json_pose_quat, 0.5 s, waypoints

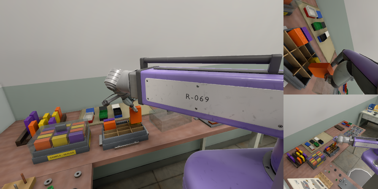R 498 344 161, 18 -47 -86, 95 31 3, 2, tips 16 31 122, 16 63 122, 7 33 70, -8 29 65, -17 31 57. Base. Camera -107 292 441, 95 2 -33, 0 -100 -5
{"arm": {"position": [0.498, 0.344, 0.161], "rotation": [0.220, 0.569, 0.780, -0.141], "gripper": 0.002, "thumb": [0.016, 0.031, 0.122], "index": [0.016, 0.063, 0.122], "middle": [0.007, 0.033, 0.070], "ring": [-0.008, 0.029, 0.065], "little": [-0.017, 0.031, 0.057]}, "base": [0.000, 0.000, 0.000]}

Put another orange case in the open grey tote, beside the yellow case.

{"arm": {"position": [0.498, 0.345, 0.122], "rotation": [0.222, 0.567, 0.781, -0.138], "gripper": 0.000, "thumb": [0.016, 0.038, 0.120], "index": [0.017, 0.057, 0.121], "middle": [0.007, 0.033, 0.071], "ring": [-0.009, 0.029, 0.063], "little": [-0.016, 0.031, 0.058]}}
